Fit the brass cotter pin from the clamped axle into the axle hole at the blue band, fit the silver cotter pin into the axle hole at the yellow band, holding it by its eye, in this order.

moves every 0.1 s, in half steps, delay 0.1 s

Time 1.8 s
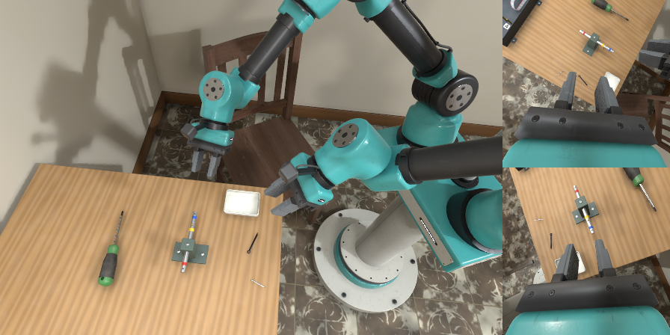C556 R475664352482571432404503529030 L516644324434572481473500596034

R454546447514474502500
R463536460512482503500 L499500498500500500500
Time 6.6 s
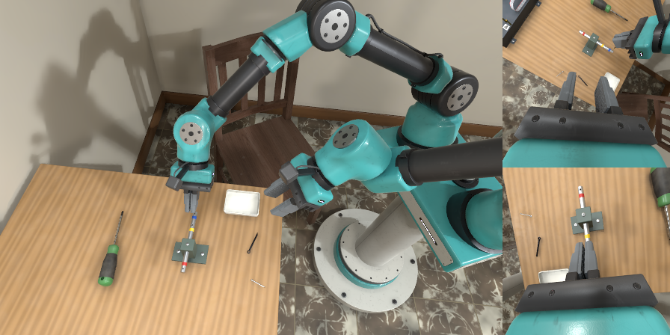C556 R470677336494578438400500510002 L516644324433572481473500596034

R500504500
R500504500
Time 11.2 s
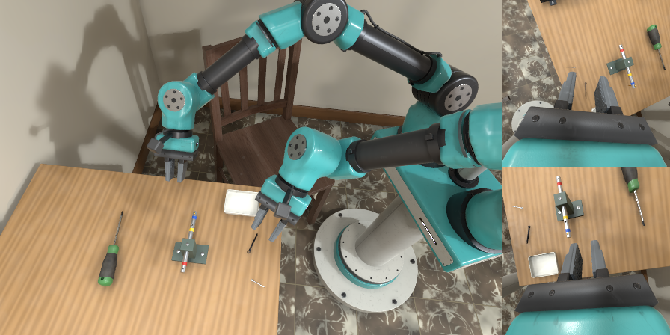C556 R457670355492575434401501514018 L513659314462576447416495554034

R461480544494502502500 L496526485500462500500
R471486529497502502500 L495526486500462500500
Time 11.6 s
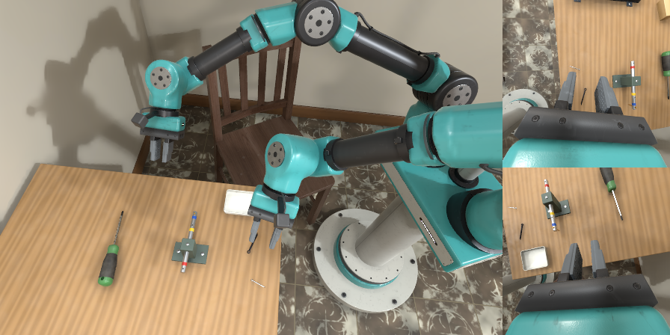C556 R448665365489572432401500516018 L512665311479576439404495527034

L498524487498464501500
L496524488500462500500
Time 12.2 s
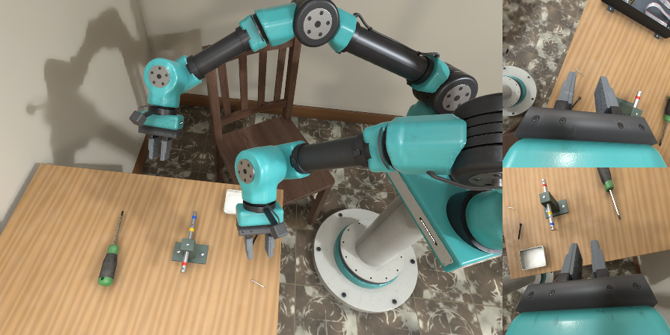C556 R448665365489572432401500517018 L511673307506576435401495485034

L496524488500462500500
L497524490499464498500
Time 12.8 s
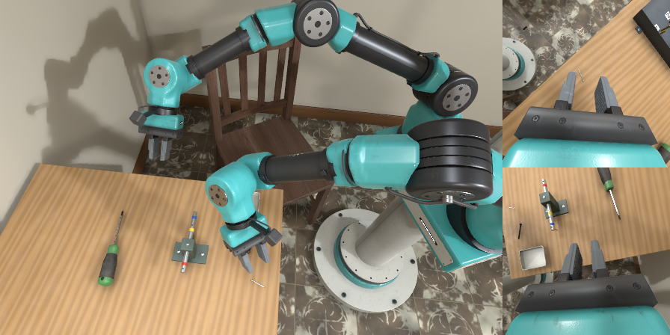C556 R448665365489572432401500517018 L510681303534575443417495444034

L496524491500462497500
L496524491500462497500
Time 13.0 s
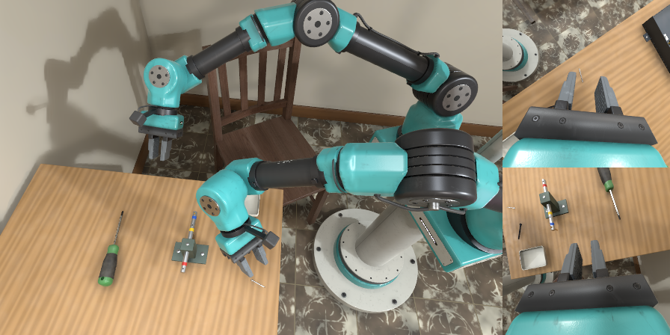C556 R448665365489572432401500517018 L509684303542575449426496433034

L495524494502464496500
L497522492503468498500
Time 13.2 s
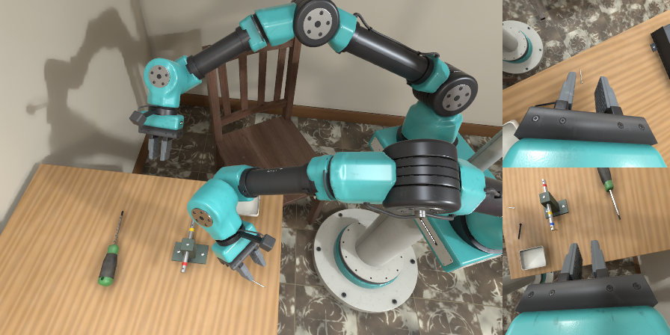C556 R448665365489572432401500517018 L509687302550575456436497423034

L498518494503474498500
L498514497500480497500
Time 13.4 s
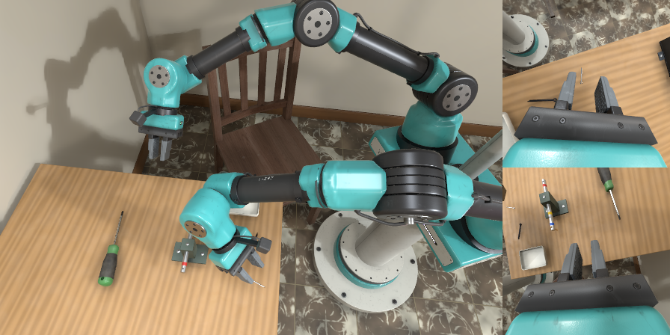C556 R448665365489572432401500517018 L508689301555575463446499416034

hold
L499504498500496500500
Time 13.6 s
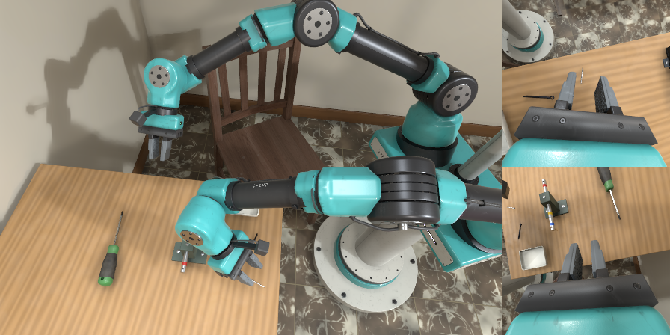C556 R448665365489572432401500517018 L508690300559574468453500412034

hold
hold
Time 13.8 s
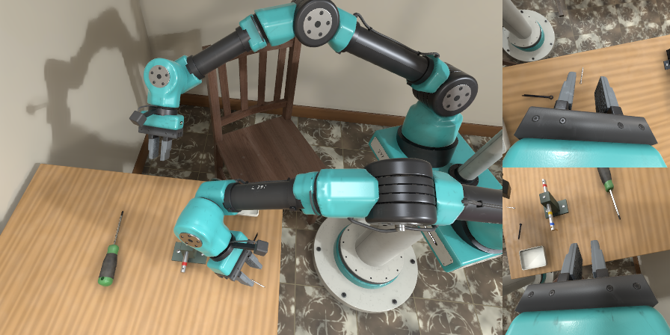C556 R448665365489572432401500517018 L508691300560574469454500411034

L507510500500502500486
L512522499
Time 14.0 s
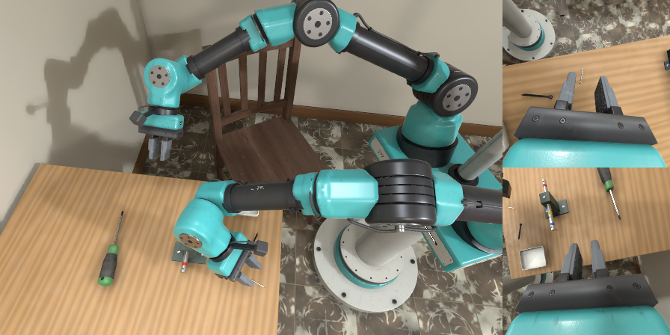C556 R448665365489572432401500517018 L508691300560574469455500411034

L516532498500502500500
L516538498
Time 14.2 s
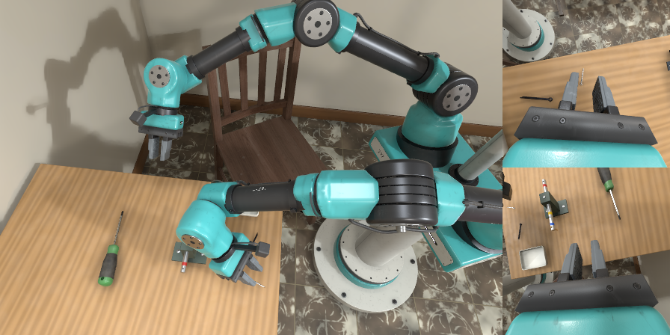C556 R448665365489572432401500517018 L509693300559574469454500411022

L512534499500502500500
L506526501
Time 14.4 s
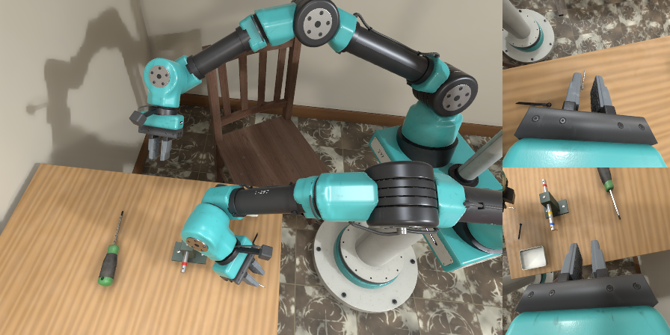C556 R448665365489572432401500516018 L511697300559574469453500412020

L502512499
hold
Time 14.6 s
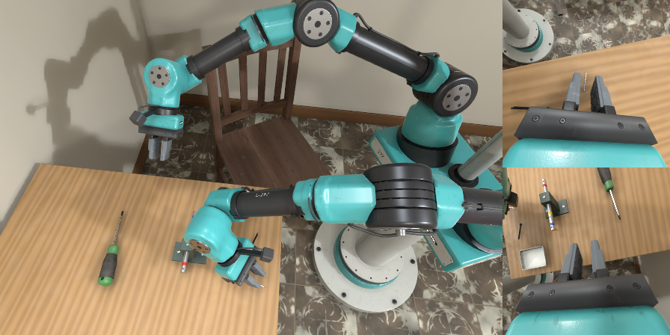C556 R448665365489572432401500517018 L512700300559574468453500412020

L500500500
hold
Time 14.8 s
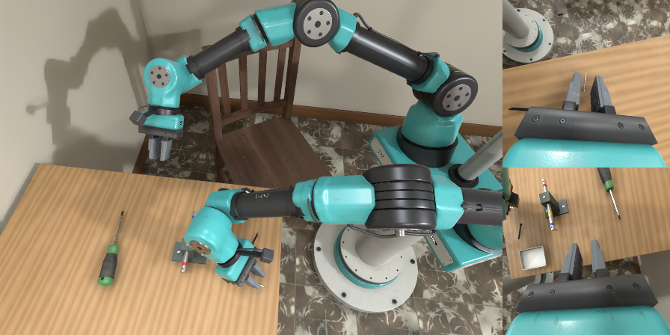C556 R448665365489572432401500517018 L512701300559574468453500412020

hold
L500502500
L500504500
L500506500
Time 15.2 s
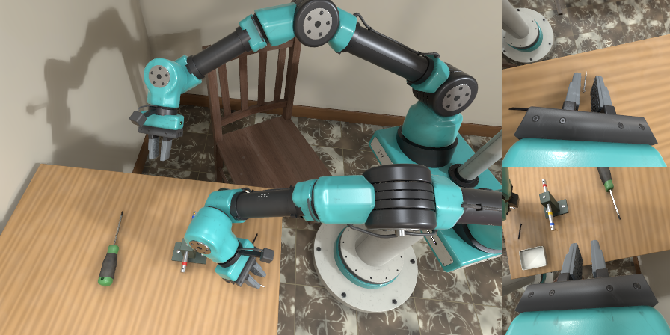C556 R448665365489572432401500517018 L512701300559574468453500412020

L500506500
L500506500
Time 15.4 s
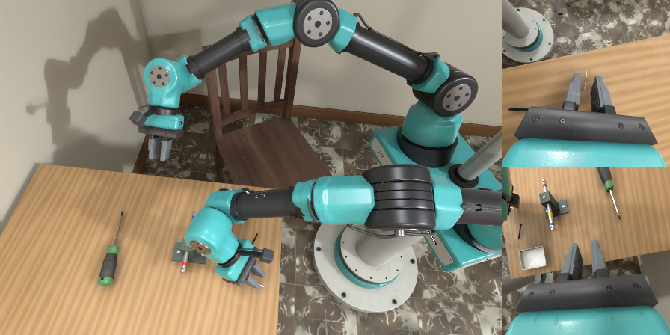C556 R448665365489572432401500517018 L512702300559574468453500412020

L500506500
hold
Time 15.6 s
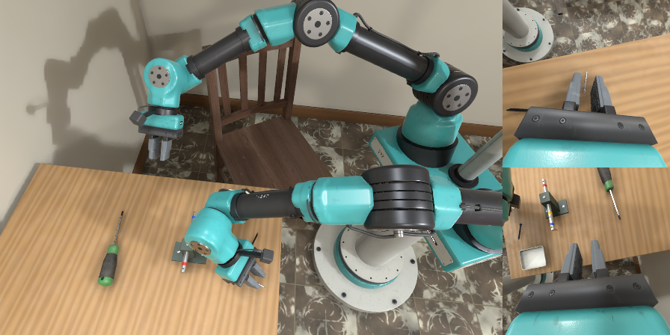C556 R448665365489572432401500517018 L512702300559574468453500412020

L500504500
L500506500
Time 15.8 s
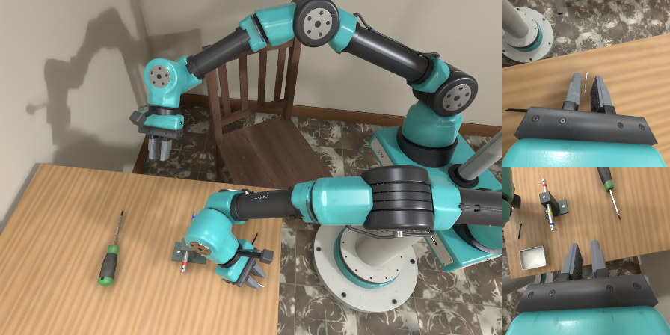C556 R448665365489572432401500517018 L512703300559574468453500412020

L500506500
L500506500
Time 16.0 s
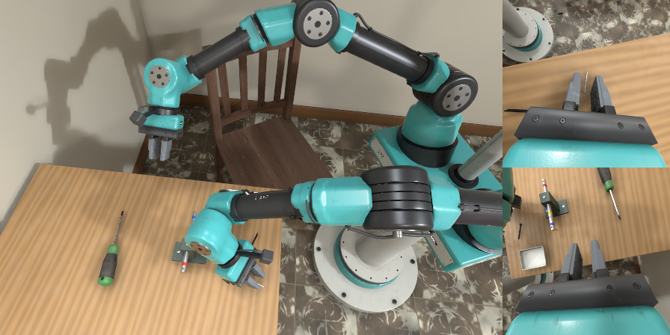C556 R448665365489572432401500517018 L512703300559574468453500412020

L500506500
L500506500
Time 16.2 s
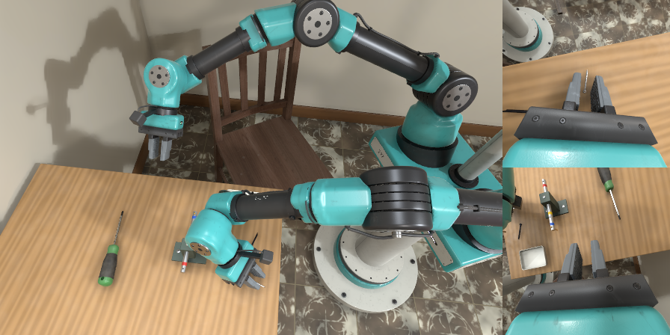C556 R448665365489572432401500517018 L512704300559574468453500412020

L500506500
L500500500
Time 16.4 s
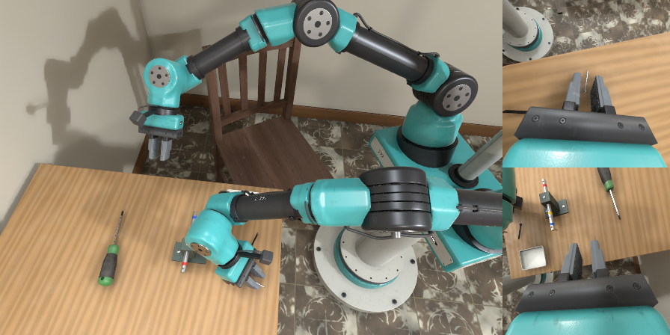C556 R448665365489572432401500517018 L512705300559574468453500412020

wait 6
L502498499
L502500499
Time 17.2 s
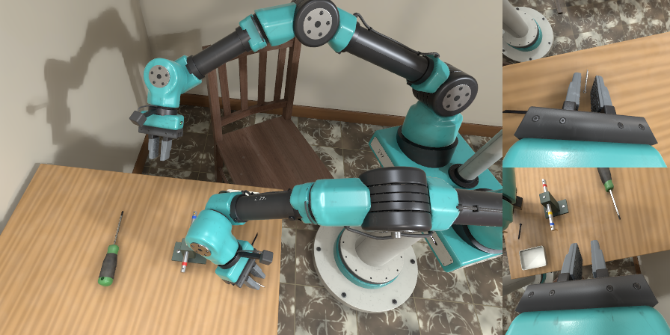C556 R448665365489572432401500517018 L512705300559574468453500412020

L499502498
L500504500
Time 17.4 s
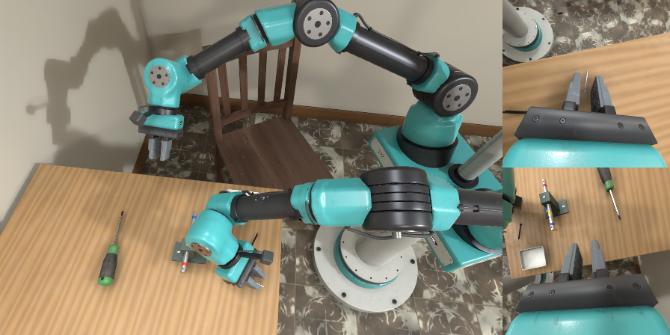C556 R448665365489572432401500517018 L512704300559574468453500412020

L500502500
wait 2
L500502500500500500480
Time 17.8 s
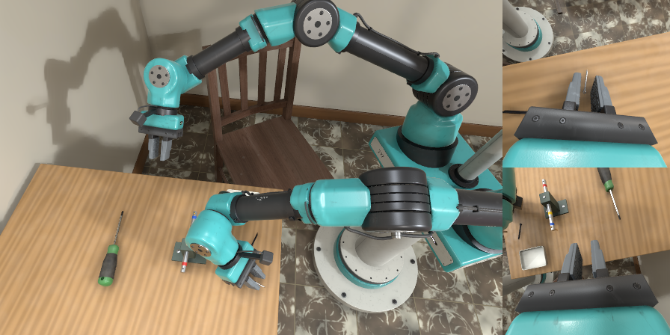C556 R448665365489572432401500517018 L512705300559574468453500412020

hold
hold
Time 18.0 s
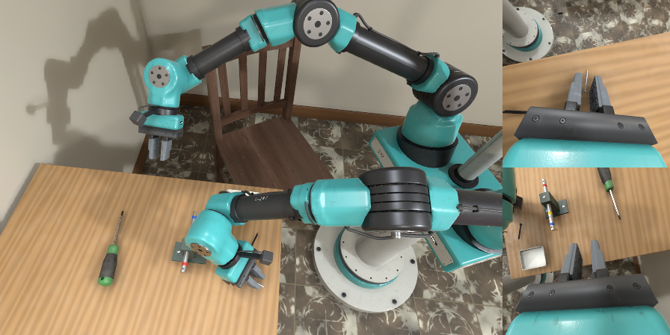C556 R448665365489572432401500517018 L512705300559574468453500412012

hold
R500500500
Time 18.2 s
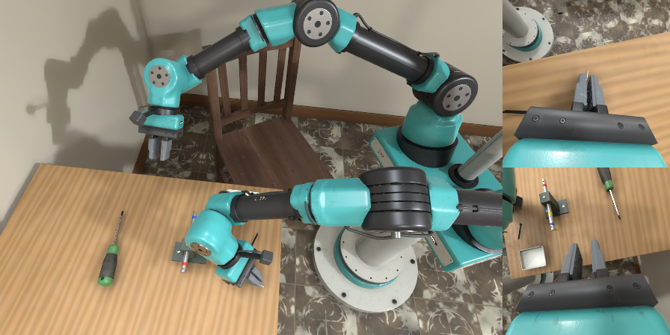C556 R448665365489572432401500517018 L512705300559574468453500412004

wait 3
L500484500498500501508
L498468501495500504500
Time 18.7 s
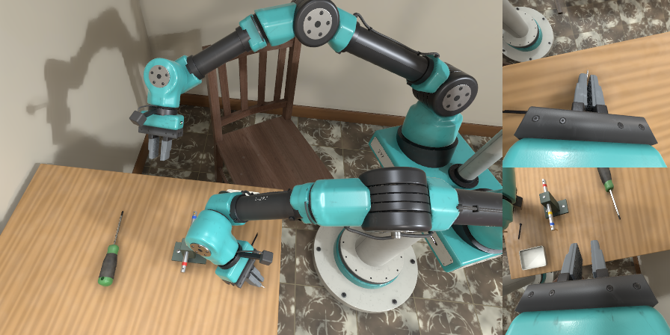C556 R448665365489572432401500516018 L512705300559574468453500412004

L494470502488502511500
L490484503479502518500
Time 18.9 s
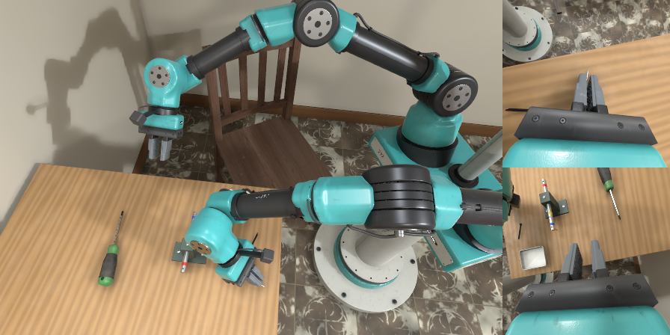C556 R448665365489572432401500516018 L512701300558574467453498412005

L486486505472502523500
L485488506473502525500
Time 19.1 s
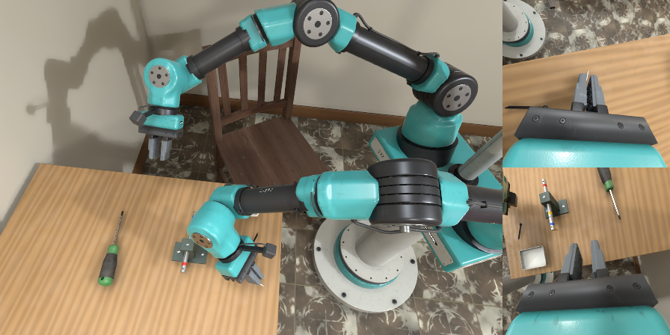C556 R448665365489572432401500516018 L511699300553575461453488413005

L482486509476504528500
L481484511478504531500
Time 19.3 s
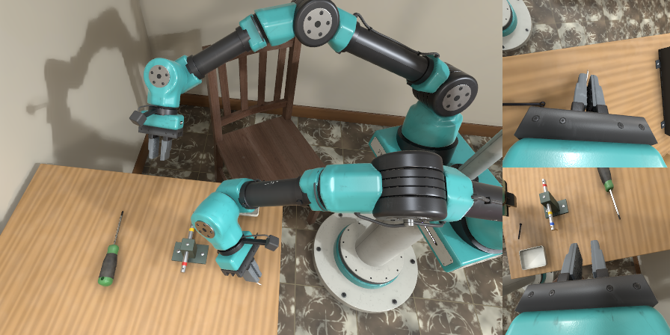C556 R448665365489572432401500517018 L509698301545576453454475415005

L480484513481504531500
L478484514482504533500
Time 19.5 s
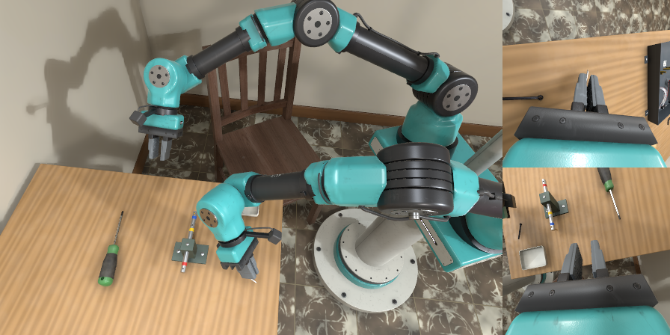C556 R448665365489572432401500517018 L507696302536576446456462418005

L475484516486504535500
L475482516489504536500
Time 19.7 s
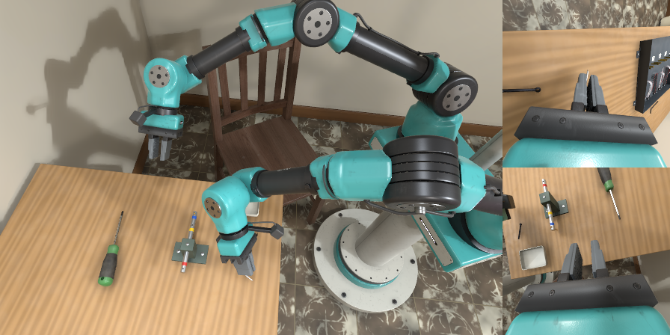C556 R448665365489572432401500516018 L505694304525576440461451422005

L474484519492504536500
L471482521494506539500
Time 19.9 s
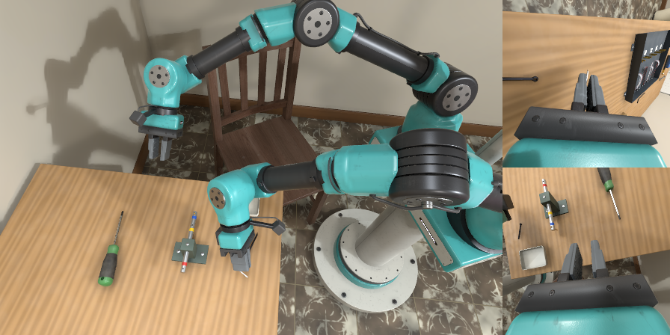C556 R448665365489572432401500516018 L502693305514576436467443425005

L471482521497506540500
L471482521500504537500
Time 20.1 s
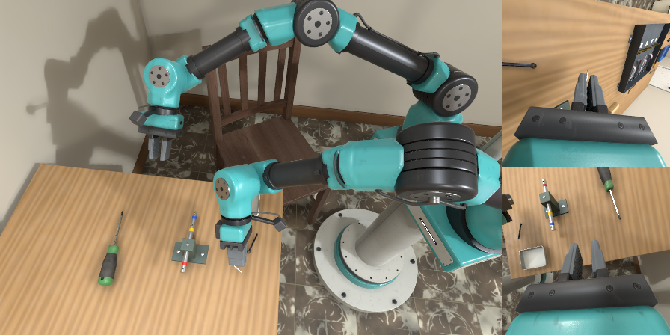C556 R448665365489572432401500516018 L499691308502575434474437427005

L469482523505504536500
L469482525507504537500
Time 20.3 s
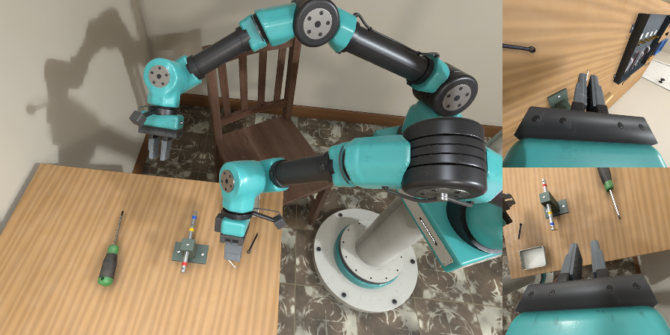C556 R448665365489572432401500516018 L496689310490575434483434427005

L471482524510504537500
L469482525512506536500
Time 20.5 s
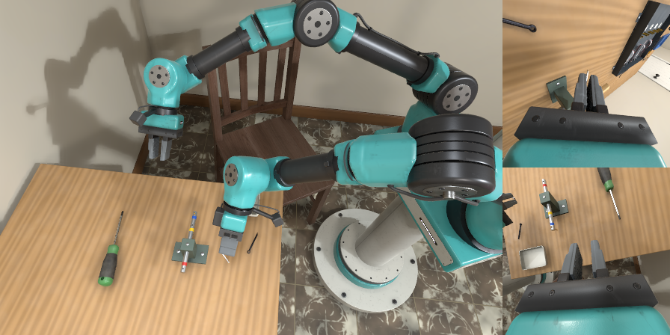C556 R448665365489572432401500516018 L492687313479574437491434426005

L470486527515506534500
L469486528519504533500
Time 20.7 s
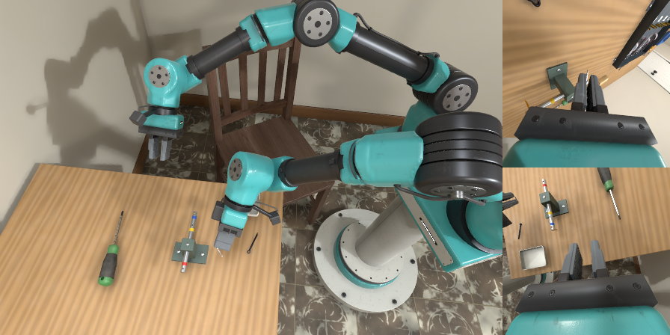C556 R448665365489572432401500516018 L489685316468573440499436423005

L469486525521502532500
L469488525523504531500
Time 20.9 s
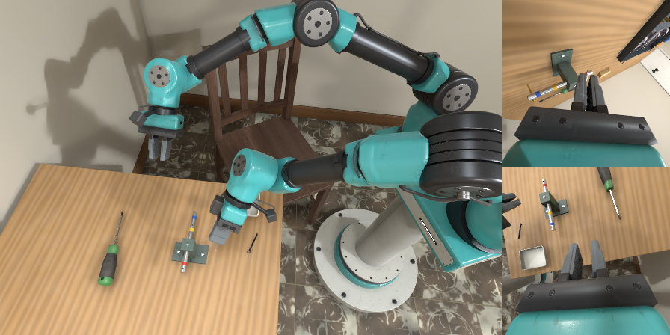C556 R448665365489572432401500516018 L485683319457573446505442418005

L470488527524504529500
L472490526527504527500
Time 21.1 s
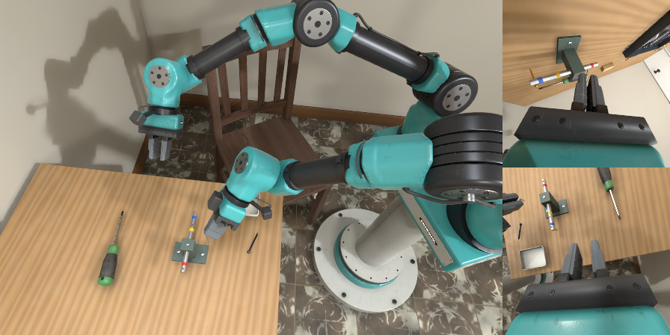C556 R448665365489572432401500517018 L482682322449571452511450414005

L472492526531504525500
L473494525532504523500
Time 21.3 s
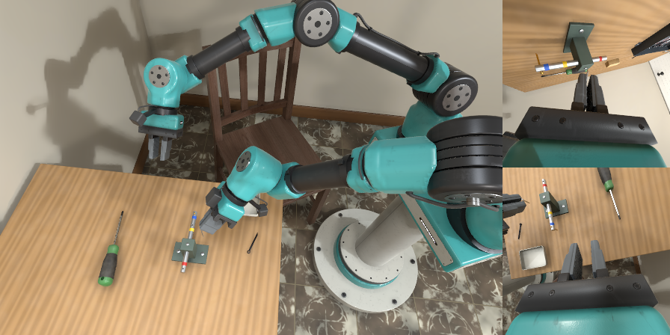C556 R448665365489572432401500517018 L479680325441570460514460409005

L475496523531504519500
L477500522533504518500
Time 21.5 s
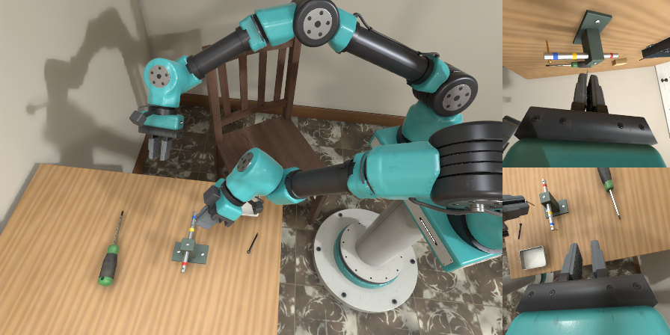C556 R448665365489572432401500517018 L476680328435569469516473405005

L480504520532502513500
L485510514530502510500
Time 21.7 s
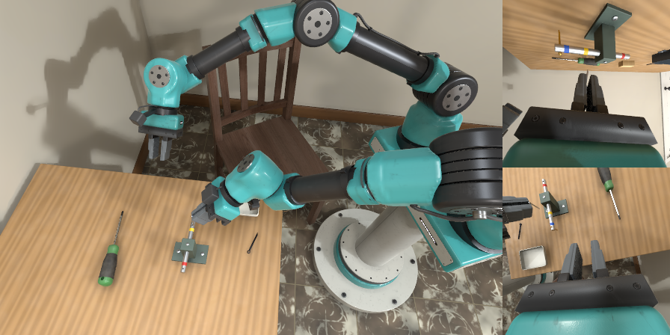C556 R448665365489572432401500517018 L474679331430568478517486402005

L492520509519502506500
L497528502508502501500
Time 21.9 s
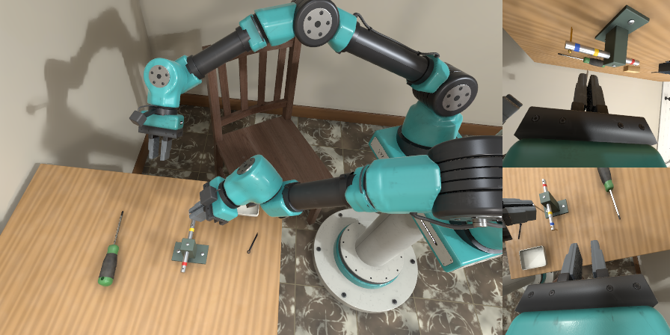C556 R448665365489572432401500517018 L472680333427567486517498401005

L497520500
hold
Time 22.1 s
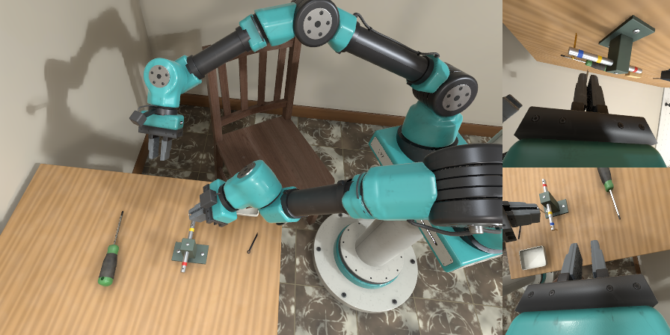C556 R448665365489572432401500517018 L472683333427567489516501401005

L500500500
hold
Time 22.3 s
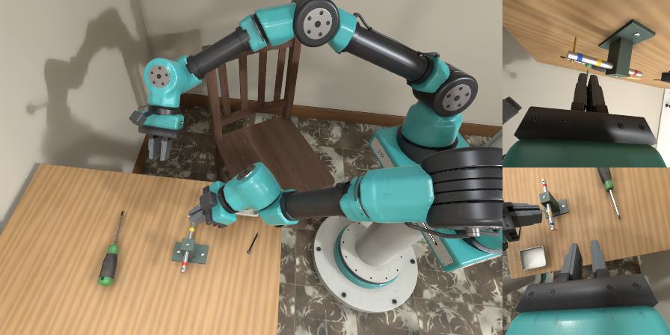C556 R448665365489572432401500517018 L472684333427567490516502401005

L500500500
L503504498
L506506495
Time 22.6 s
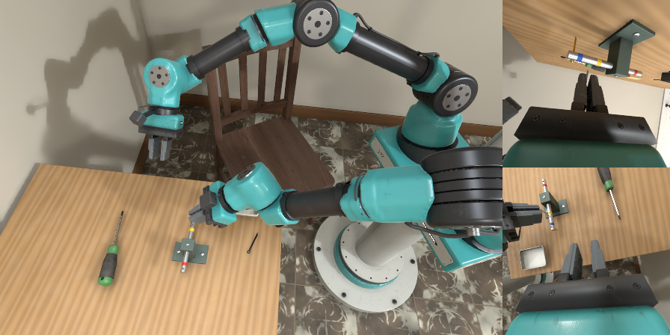C556 R448665365489572432401500517018 L472684333427567489516502401005

L505508496
L502508499
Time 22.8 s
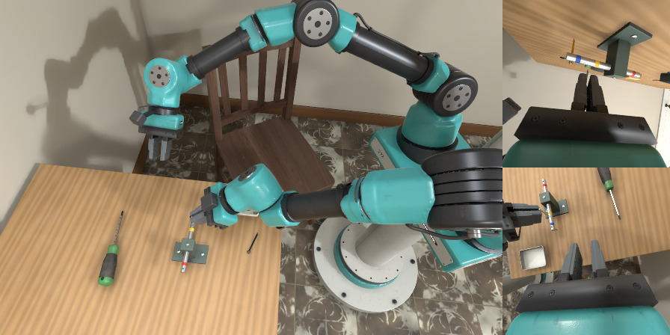C556 R448665365489572432401500517018 L472685333427567489516502401005

hold
hold
